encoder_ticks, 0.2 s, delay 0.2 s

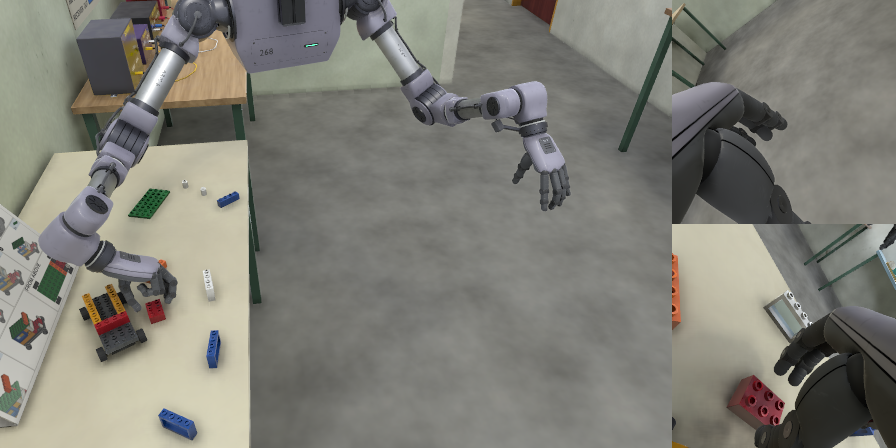R joints 24 42 71 79 -95 -105, 493 -479 42, 25 3 -97, -5 100 2, 47, tips 15 16 125, 23 78 125, 5 78 126, -11 40 66, -27 38 59. L joints 26 26 93 25 -82 1, 592 424 134, 0 0 -100, -100 0 0, 96, tips 15 12 123, 26 -105 124, 5 -106 125, -16 -106 122, -40 -102 103. Torso joints 387. Base. Camera 1337 -413 846, -72 31 -62, 40 92 0
2320,2526,2851,2948,964,848,47,15,16,125,23,78,125,5,78,126,-11,40,66,-27,38,59,2342,2339,3109,2336,1118,2064,96,15,12,123,26,-105,124,5,-106,125,-16,-106,122,-40,-102,103,387,0,0,2048

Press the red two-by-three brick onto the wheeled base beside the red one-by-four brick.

2330,2506,2805,2924,973,811,33,15,23,125,23,71,125,5,69,126,-11,40,66,-27,38,59,2342,2339,3109,2336,1118,2064,96,15,12,123,26,-105,124,5,-106,125,-16,-106,122,-40,-102,103,387,0,0,2048
